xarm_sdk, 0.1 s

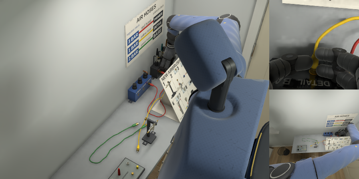R 517 -1005 42, 6 -1 -100, 12 99 0, 3, tips 0 -13 159, 15 11 162, -15 14 162. Base. Camera -11 581 1391, 32 -66 -68, -90 -43 -1
arm.set_servo_cartesian([516.8, -1005.3, 41.7, 179.9, 3.6, 173.2])
arm.set_gripper_position(19)
arm.move_thumb(0.0, -13.4, 159.1)
arm.move_index(15.2, 10.7, 162.0)
arm.move_middle(-15.2, 14.4, 162.2)
base.move(0.0, 0.0, 0.0)

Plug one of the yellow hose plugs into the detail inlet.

arm.set_servo_cartesian([526.9, -1006.2, 42.9, 179.9, 4.1, 173.0])
arm.set_gripper_position(0)
arm.move_thumb(0.0, 5.3, 145.6)
arm.move_index(15.2, -6.3, 150.5)
arm.move_middle(-15.2, -6.1, 150.7)
base.move(0.1, 0.0, 0.0)
